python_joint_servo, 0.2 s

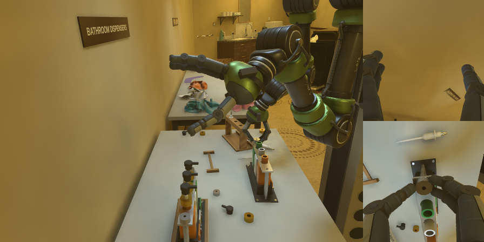R joints -55 -28 126 -33 -77 -122, 264 -57 150, -2 -1 -100, -100 3 2, 22, tips 0 -21 143, 12 18 146, -12 18 146. L joints 35 3 141 -11 -86 -46, 512 495 521, 96 28 -8, -25 64 -73, 126, tips 0 75 145, 12 -74 147, -12 -74 147. Torso joints 788. Base. Camera 467 962 653, 11 -92 -37, -99 -9 -7
right.servo_j([-0.965, -0.482, 2.203, -0.576, -1.350, -2.128])
right.gripper.move(0.022)
right.move_thumb(0.000, -0.021, 0.143)
right.move_index(0.012, 0.018, 0.146)
right.move_middle(-0.012, 0.018, 0.146)
left.servo_j([0.614, 0.045, 2.466, -0.185, -1.510, -0.808])
left.gripper.move(0.126)
left.move_thumb(0.000, 0.075, 0.145)
left.move_index(0.012, -0.074, 0.147)
left.move_middle(-0.012, -0.074, 0.147)
torso.move(0.788)
base.move(0.000, 0.000, 0.000)

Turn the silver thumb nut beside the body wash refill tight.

right.servo_j([-0.814, -0.552, 2.242, -0.232, -1.034, -2.772])
right.gripper.move(0.017)
right.move_thumb(0.000, -0.018, 0.142)
right.move_index(0.012, 0.014, 0.144)
right.move_middle(-0.012, 0.015, 0.145)
left.servo_j([0.615, 0.047, 2.466, -0.186, -1.512, -0.809])
